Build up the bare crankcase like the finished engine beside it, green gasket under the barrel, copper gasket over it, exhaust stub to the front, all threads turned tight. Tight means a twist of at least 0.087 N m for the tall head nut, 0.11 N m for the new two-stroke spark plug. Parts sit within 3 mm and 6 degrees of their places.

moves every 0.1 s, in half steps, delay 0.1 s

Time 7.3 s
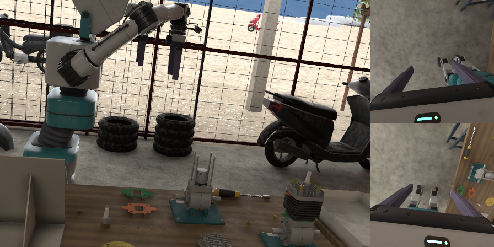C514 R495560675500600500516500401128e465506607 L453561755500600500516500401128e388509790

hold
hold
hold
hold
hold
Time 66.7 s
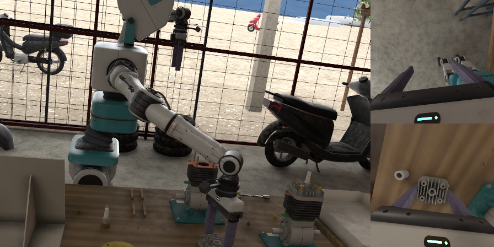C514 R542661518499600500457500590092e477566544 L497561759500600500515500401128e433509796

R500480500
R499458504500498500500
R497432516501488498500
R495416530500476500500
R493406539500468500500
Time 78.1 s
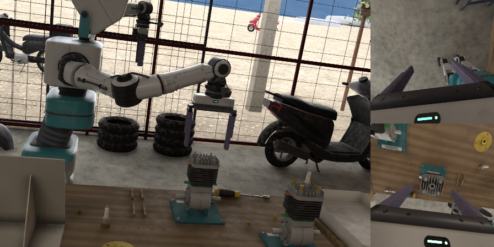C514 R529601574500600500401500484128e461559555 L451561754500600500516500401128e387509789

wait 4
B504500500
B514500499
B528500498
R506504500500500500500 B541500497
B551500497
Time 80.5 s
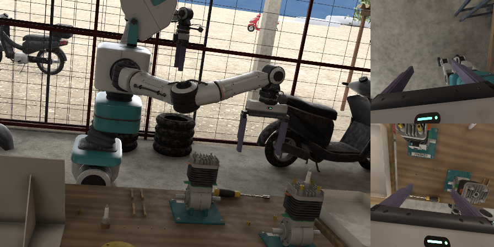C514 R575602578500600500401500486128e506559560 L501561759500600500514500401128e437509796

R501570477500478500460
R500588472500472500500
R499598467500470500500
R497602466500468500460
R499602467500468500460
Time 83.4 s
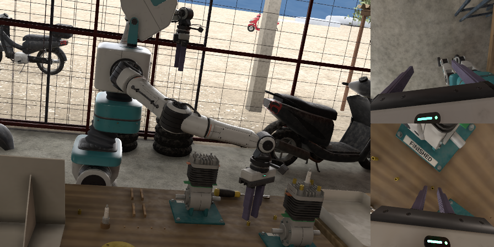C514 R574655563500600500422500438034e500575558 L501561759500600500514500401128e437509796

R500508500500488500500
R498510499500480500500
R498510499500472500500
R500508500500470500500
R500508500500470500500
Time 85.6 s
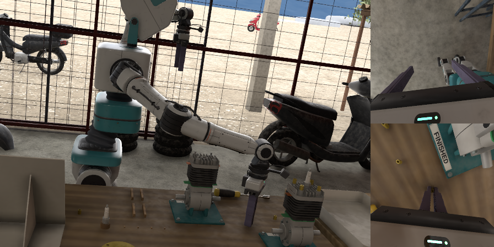C514 R574661563500600500460500408009e501577559 L501561759500600500514500401128e437509796

R488434505500504500500
R478418510500508500500
R471408512502510501500
R467404514502512501500
R466404516502514501500
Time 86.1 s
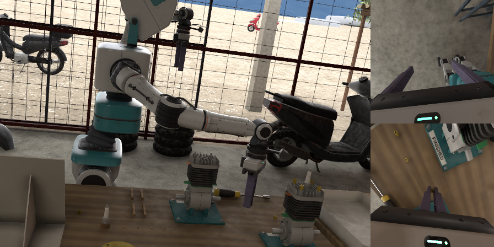C514 R570642564501600500456500410009e495570553 L501561759500600500514500401128e437509796

R466406516502514501500
R464410514500514503500
R464416514500514503500
R463426516502514501500
R459438518502514501500
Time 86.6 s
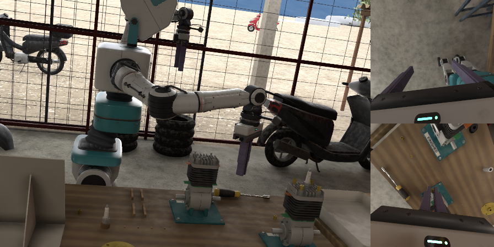C514 R560617568501600500444500417009e489563548 L501561759500600500514500401128e437509796

R454450521502512501500
R447458523500512503500
R442466525499514502500
R440476525500514500500
R442486525502510501500
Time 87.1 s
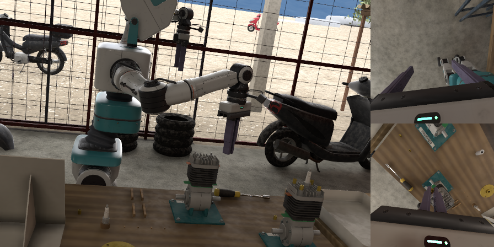C514 R546603574501600499434500425009e481559544 L501561759500600500514500401128e437509796

R452494523
R473500514
R492500504
hold
hold
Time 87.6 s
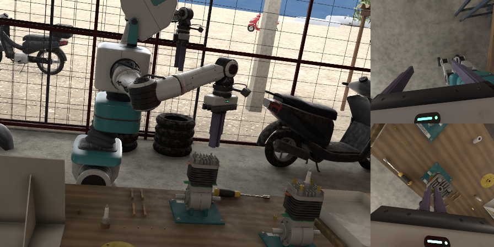C514 R536601578500600500430500428009e475558542 L501561759500600500514500401128e437509796

B499500500
B491500500
B478500501
B464500502
B453500502
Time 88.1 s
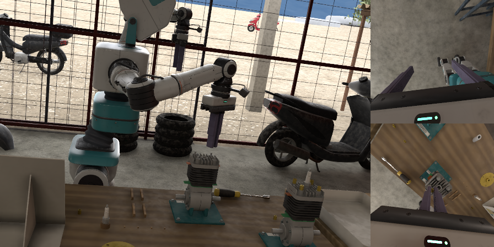C514 R533601578499600500431499428009e471558541 L497561759499600500514500401128e432509795

B446500503
B443500503
B445500503
B452500502
B462500502
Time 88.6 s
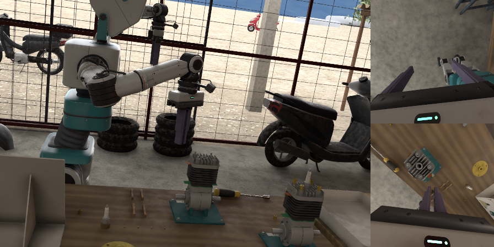C514 R504601575500600500431500427009e444558538 L466561755500600500515500401128e402509791

B475500501
B490500500
hold
hold
hold
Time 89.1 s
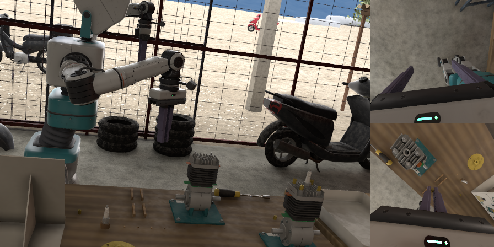C514 R493601573500600500432500427009e432558536 L455561754500600500516500401128e390509789

hold
hold
hold
R520500504500502500500
R540500508500504500500
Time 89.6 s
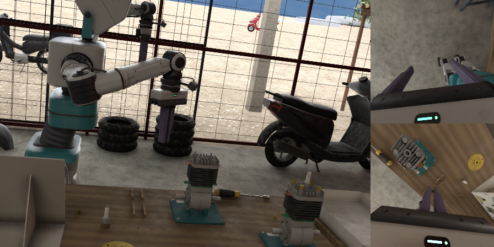C514 R493601573500600500432500427009e433558536 L455561754500600500516500401128e391509789

R559500511500506500500
R573500512500508500500
R581500513498510499500
R582502514498510499500e564500539
R582502514498510499500e560488540
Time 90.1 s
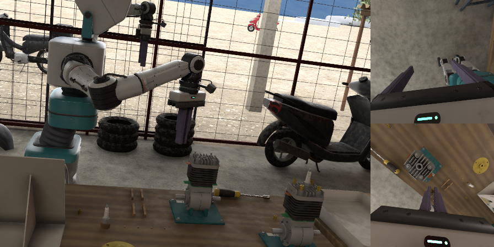C514 R510601576499600500427499432009e449561543 L455561754500600500516500401128e390509789

R581502513500510497500e555484541
R575504511500510497500e549484538
R565506510500508497500e544490537
R549508507500506497500e532496530
R535512506498504499500
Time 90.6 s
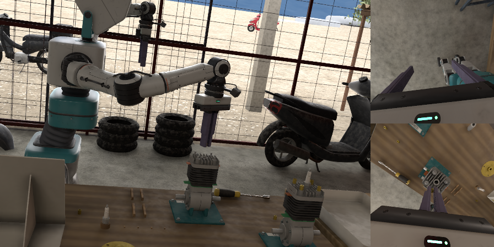C514 R530602580499600501421499439009e464557555 L455561754500600500516500401128e390509789

R517514501498502499500
R506516500
R500510500
hold
hold
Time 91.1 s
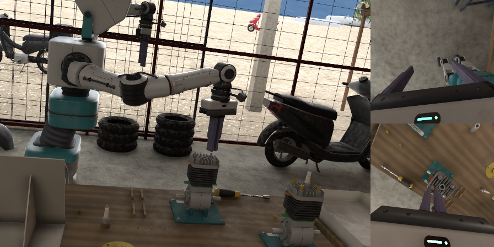C514 R535605581500600500420500440009e466558558 L455561754500600500516500401128e390509789

R500500500
hold
hold
R503500500
hold
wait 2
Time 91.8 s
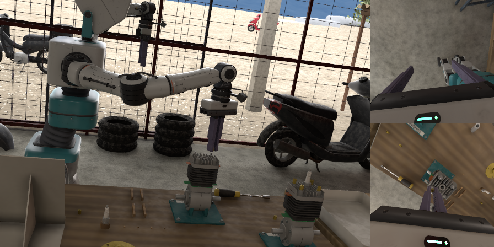C514 R535605581500600500420500440009e467558558 L455561754500600500516500401128e391509789

R499502502
R497504500
R497504500
R500506500
R500508500
R500508500
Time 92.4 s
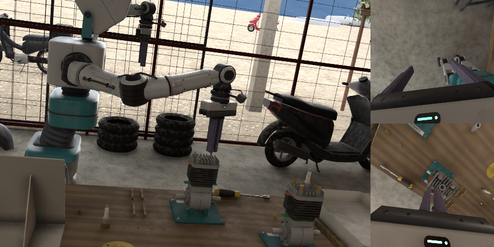C514 R535607581500600500420500440009e466558558 L455561754500600500516500401128e391509789

R500508500
R500508500
R500506500
R500500500
hold
hold
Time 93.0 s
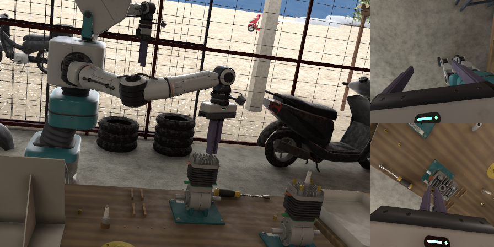C514 R535608581500600500420500440009e466559558 L455561754500600500516500401128e390509789

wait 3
R500500500500544500500
R500500500500586500500
R500500500500600500500
R500500500500602500500
R500500500500602500500
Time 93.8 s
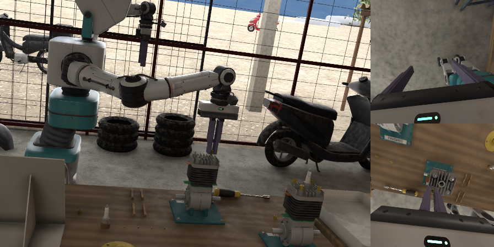C514 R535608581500600500401500488009e466560558 L455561754500600500516500401128e390509789

R500500500500600500500
R500500500500600500500
R500500500500602500500
R500500500500602500500
R500500500500602500500
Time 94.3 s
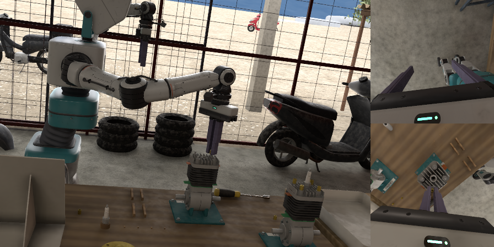C514 R535608581500600500434500575009e466561558 L455561754500600500516500401128e390509789

R500500500500602500500
R500500500500602500500
R500500500500602500500
R500500500500602500500
R500500500500602500500
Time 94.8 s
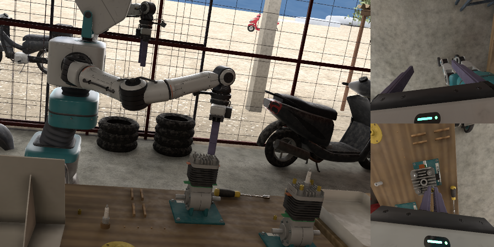C514 R535608581500600500525500597009e466562558 L455561754500600500516500401128e391509789

R500500500500602500500
R500500500500600500500
R500500500500600500500
R500500500500602500500
R500500500500602500500
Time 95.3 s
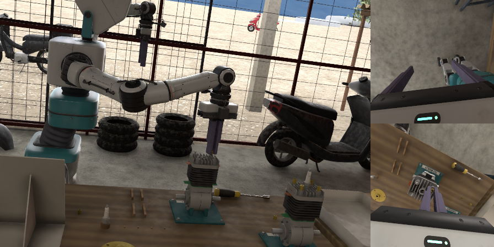C514 R535608581500600500594500534009e467563559 L455561754500600500516500401128e391509789

R500500500500602500500
R500500500500602500500
R500500500500602500500
R500500500500596500510
R500500500500560500508
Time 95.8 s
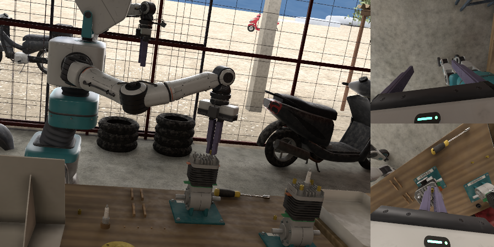C514 R535608581500600500581500441009e467564559 L455561754500600500516500401128e391509789

hold
hold
R500500500500492500500
R500500500500456500500
R500500500500416500500
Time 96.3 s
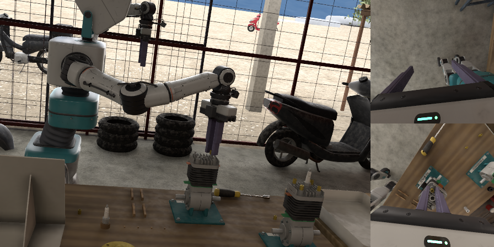C514 R535608581500600500564500423019e467565559 L455561754500600500516500401128e391509789

R500500500500398500500
R500500500500396500500
R500500500500394500500
R500500500500394500500
R500500500500396500500
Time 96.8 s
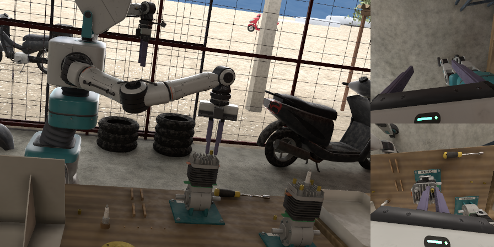C514 R535608581500600500600500504017e467564559 L455561754500600500516500401128e391509789

R500500500500396500500
R500500500500396500500
R500500500500396500500
R500500500500394500500
R500500500500394500500
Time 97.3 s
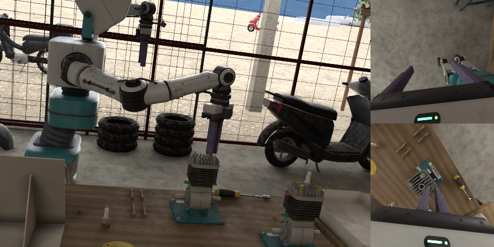C514 R535608581500600500551500586017e467562559 L455561754500600500516500401128e391509789

R500500500500396500500
R500500500500396500500
R500500500500394500500
R500498500500394500500
R500500500500396500500
